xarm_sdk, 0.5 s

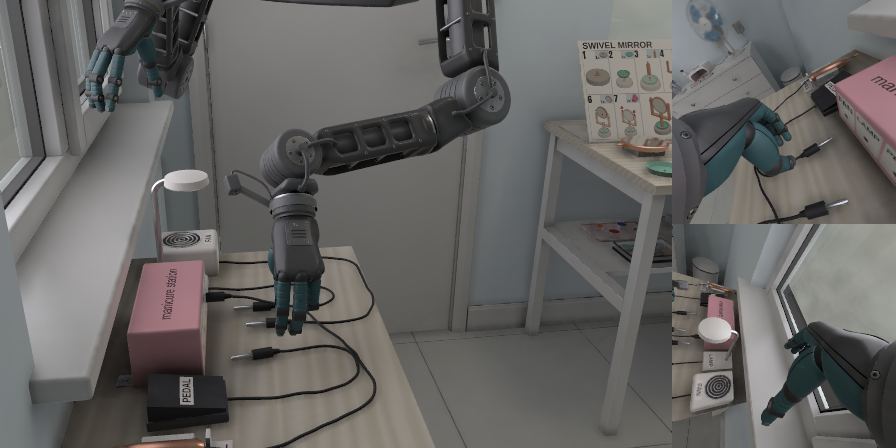R 438 -140 295, 0 0 -100, 100 0 0, 96, tips 15 -12 123, 21 106 124, 4 106 125, -13 107 122. L 581 233 58, 8 -6 -100, -73 -68 -2, 24, tips 16 -27 124, 24 -67 125, 6 -67 125, -10 -40 66. Camera 1265 671 539, -82 -43 -39, -47 88 1
right.set_servo_cartesian([437.8, -139.9, 294.6, -180.0, 0.0, 90.0])
right.set_gripper_position(850)
right.move_thumb(14.9, -12.0, 123.1)
right.move_index(21.1, 105.6, 124.2)
right.move_middle(3.9, 106.3, 125.3)
right.move_ring(-12.5, 106.7, 121.6)
left.set_servo_cartesian([581.5, 233.1, 57.5, -178.9, -5.6, -47.4])
left.set_gripper_position(214)
left.move_thumb(15.5, -27.5, 123.9)
left.move_index(23.7, -66.6, 125.4)
left.move_middle(6.2, -66.6, 125.4)
left.move_ring(-9.9, -40.4, 66.3)

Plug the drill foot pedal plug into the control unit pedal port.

right.set_servo_cartesian([437.8, -140.3, 294.6, -180.0, 0.0, 90.0])
left.set_servo_cartesian([596.3, 218.0, 19.9, -178.9, -5.5, -45.6])
left.set_gripper_position(202)
left.move_thumb(15.0, -28.8, 124.4)
left.move_index(23.7, -64.7, 125.4)
left.move_middle(6.2, -64.6, 125.4)
left.move_ring(-9.9, -40.5, 65.9)
